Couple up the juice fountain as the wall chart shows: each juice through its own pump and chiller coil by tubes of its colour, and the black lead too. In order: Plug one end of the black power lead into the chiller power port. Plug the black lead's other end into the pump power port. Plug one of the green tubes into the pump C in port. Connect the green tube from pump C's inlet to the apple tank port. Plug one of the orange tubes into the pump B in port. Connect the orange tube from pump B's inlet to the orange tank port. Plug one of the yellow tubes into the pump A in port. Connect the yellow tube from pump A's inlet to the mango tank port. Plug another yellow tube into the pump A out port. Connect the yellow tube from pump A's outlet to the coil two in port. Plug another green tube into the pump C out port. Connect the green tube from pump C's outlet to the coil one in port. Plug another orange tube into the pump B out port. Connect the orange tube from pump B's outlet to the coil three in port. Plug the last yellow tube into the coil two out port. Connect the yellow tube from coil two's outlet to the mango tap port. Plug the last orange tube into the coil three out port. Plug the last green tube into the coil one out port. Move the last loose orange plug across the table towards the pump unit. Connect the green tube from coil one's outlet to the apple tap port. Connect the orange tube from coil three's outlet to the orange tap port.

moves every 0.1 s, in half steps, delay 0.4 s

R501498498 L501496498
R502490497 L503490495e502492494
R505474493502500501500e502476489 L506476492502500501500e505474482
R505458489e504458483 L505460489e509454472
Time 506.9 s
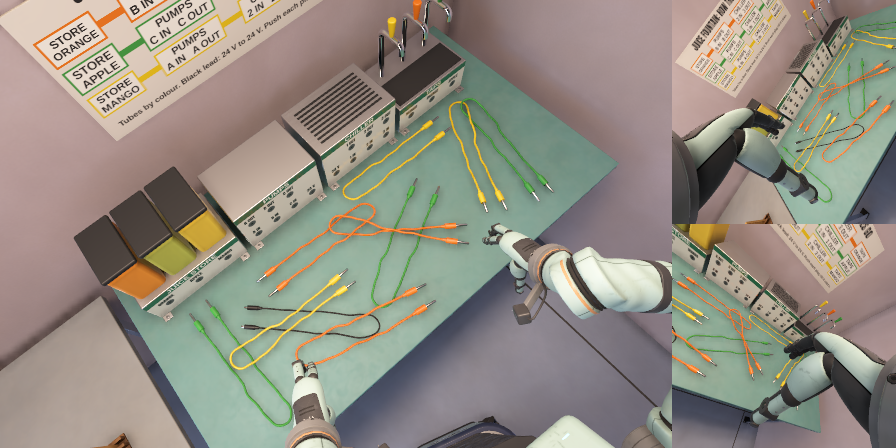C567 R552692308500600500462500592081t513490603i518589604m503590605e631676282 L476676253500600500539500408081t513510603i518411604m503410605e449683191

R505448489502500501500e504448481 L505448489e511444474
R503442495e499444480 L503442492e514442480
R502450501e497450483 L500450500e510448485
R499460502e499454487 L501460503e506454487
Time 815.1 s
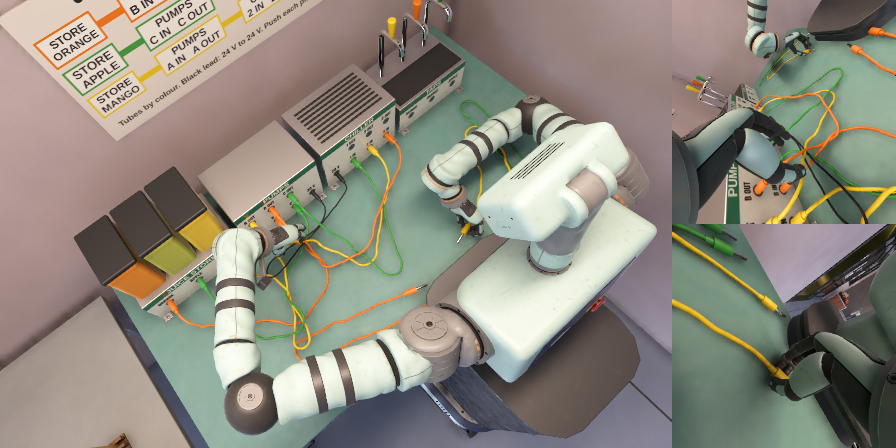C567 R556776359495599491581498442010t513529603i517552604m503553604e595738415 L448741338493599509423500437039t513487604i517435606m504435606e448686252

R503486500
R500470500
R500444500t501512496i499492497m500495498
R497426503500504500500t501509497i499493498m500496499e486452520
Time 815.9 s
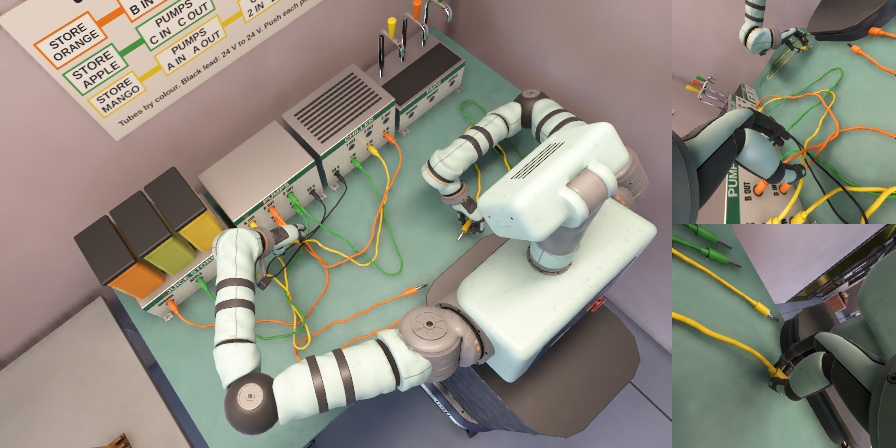C567 R555769359495599491581499441010t513529603i518551604m503552605e593732417 L448741338493599509423500437039t513487604i517435606m504435606e448686252

R470490527499536502500
R471492528500536500500
R470490530500536500500
R469490528502536501500
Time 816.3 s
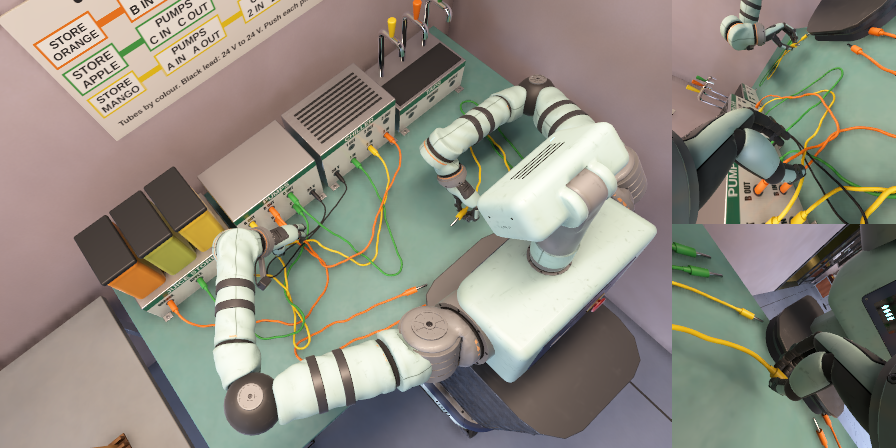C567 R551759364494600492569499427010t513529604i518551605m504552605e595726421 L448741338493599509423500437039t513487604i517435606m504435606e448686252

R470490527502538501500
R471492528502538501500t502515495e511508499
R470492530500536503500
R470490530499536502500t502516494i499490496
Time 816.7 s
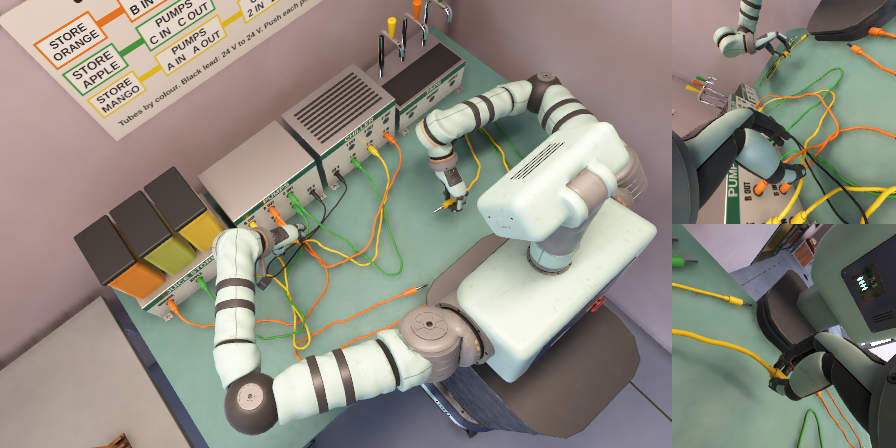C567 R543757370492599494546498411010t512529604i518551605m504552605e598725421 L448741338493599509423500437039t513487604i517435606m504435606e448686252

R470490527500536500500
R470490527502536501500
R470490527502536501500
R470490527502536501500
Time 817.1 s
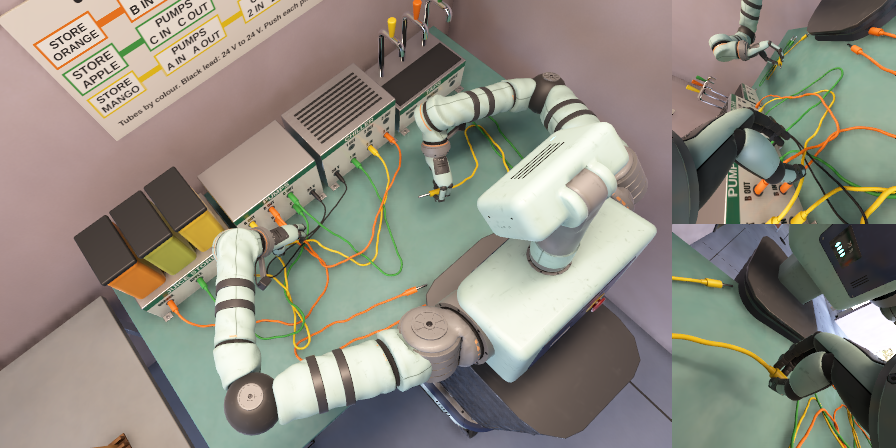C567 R536756377490599497519499402010t513529604i518551605m504552605e601726421 L448741338493599509423500437039t513487604i517435606m504435606e448686252

R469490528500536503500
R470490530500536503500
R471490528502536501500
R470490527502536501500
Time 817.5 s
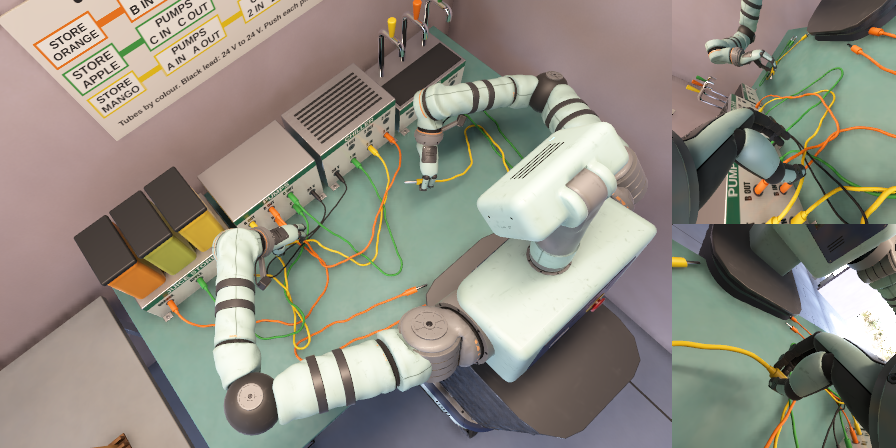C567 R529754384490599500490499400010t513529604i518551605m504552605e601725422 L448741338493599509423500437039t513487604i517435606m504435606e448686252

R470490527502536501500
R470490527500536500500
R470490527500536500500
R469490528502536501500
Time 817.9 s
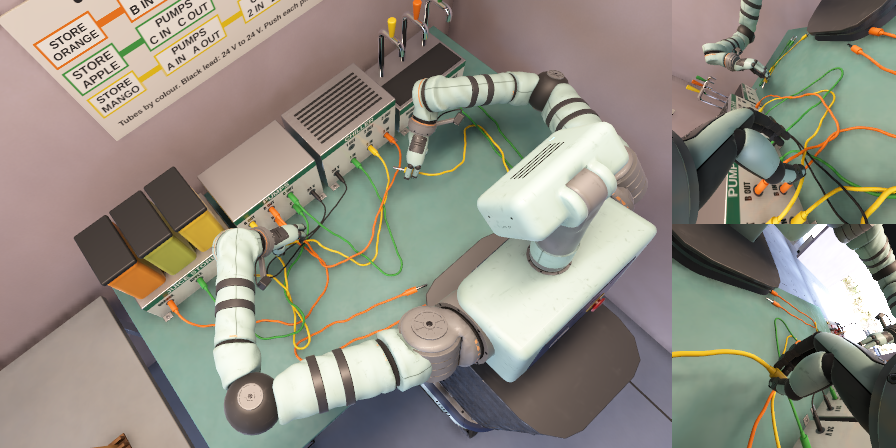C567 R521752390489599503463499407010t513529604i518551605m504552605e602725422 L448741338493599509423500437039t513487604i517435606m504435606e448686252

R466492532500534503500
R466494534500530503500
R472496531502520501500
R481498523
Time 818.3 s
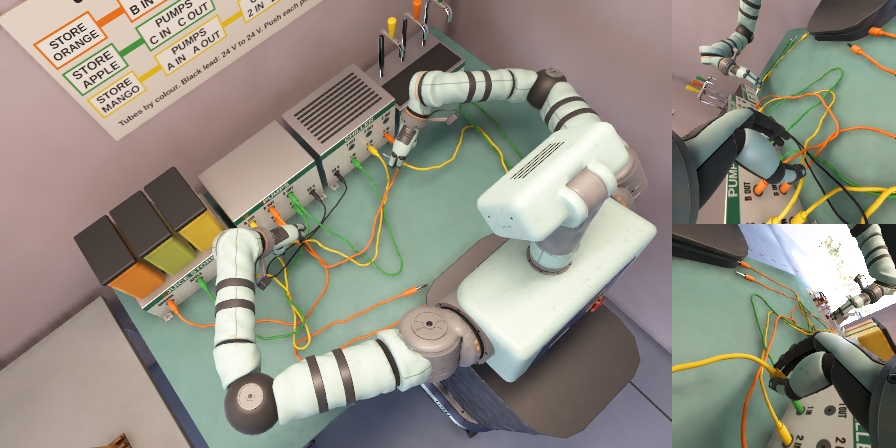C567 R514751397491599506439499421010t512529604i518550605m504552605e600723422 L448741338493599509423500437039t513487604i517435606m504435606e448686252

R491498511
hold
hold
Rt503516494m500493497
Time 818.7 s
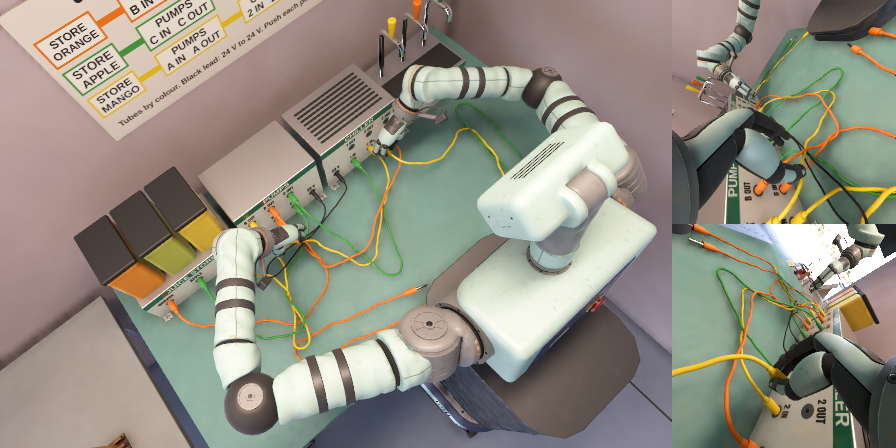C567 R506750404492599508423499436010t512529604i518550605m504552605e597722422 L448741338493599509423500437039t513487604i517435606m504435606e448686252

hold
hold
hold
hold
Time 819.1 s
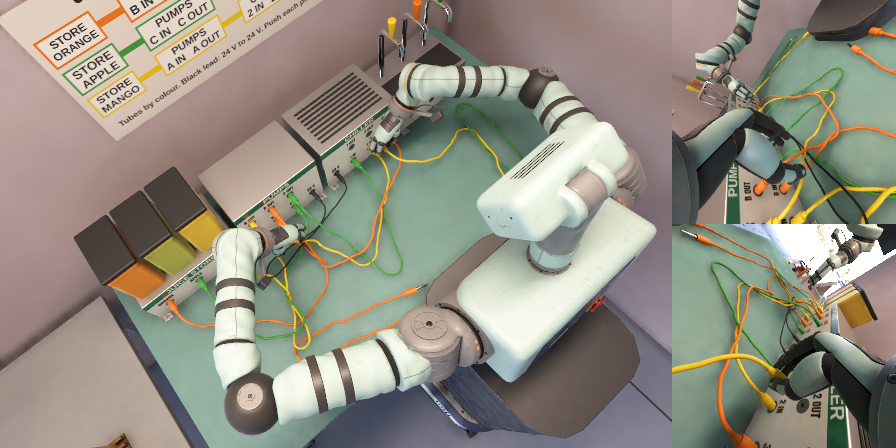C567 R505750406492599508423499436010t512529604i518550605m504552605e596722422 L448741338493599509423500437039t513487604i517435606m504435606e448686252

hold
hold
hold
hold
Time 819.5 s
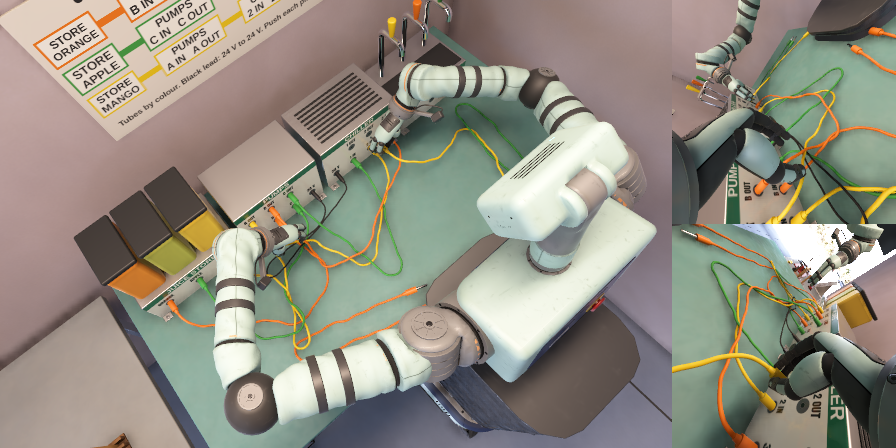C567 R505750406492599508423499436010t513529604i518550605m504552605e596722422 L448741338493599509423500437039t513487604i517435606m504435606e448686252

hold
hold
hold
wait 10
R502496501498506499500
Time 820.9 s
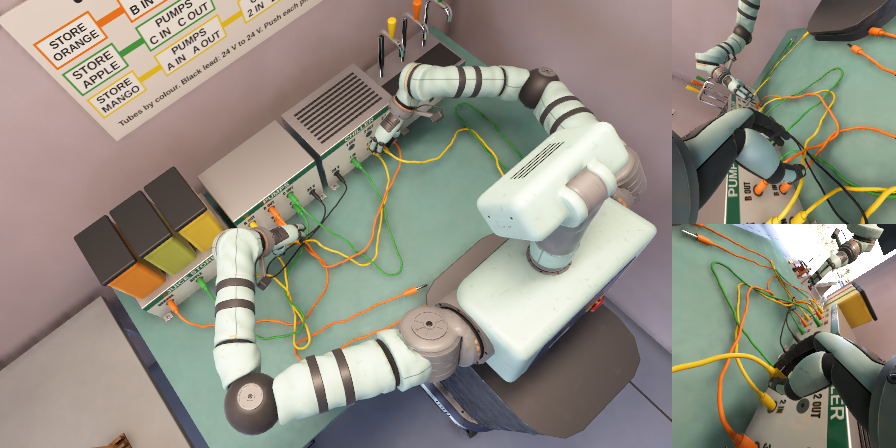C567 R505750406492599508423499436010t513529604i518550605m504551605e596722422 L448741338493599509423500437039t513487604i517435606m504435606e448686252

R499496504497510497500
R496496507497510497500
R495496509497510497500
R493496512
R491496514
R493496512
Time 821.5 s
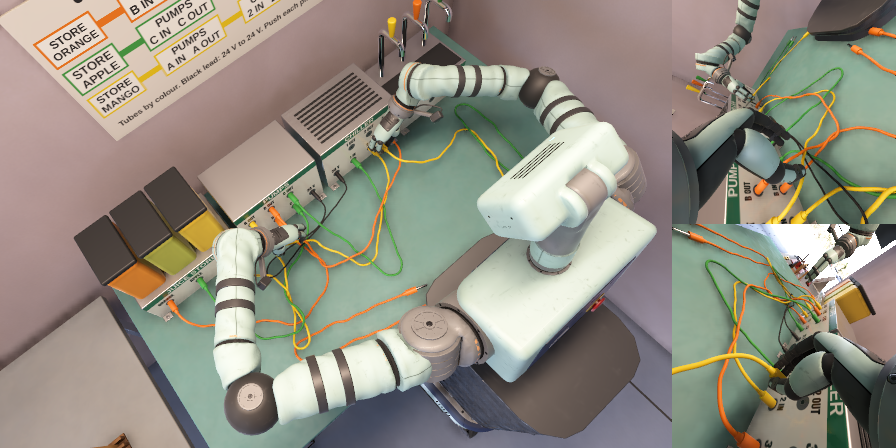C567 R505750407493599507421499439010t513529604i518550605m504551605e596722422 L448741338493599509423500437039t513487604i517435606m504435606e448686252

R495498509
R498498506500502500500
Rt504516494
hold
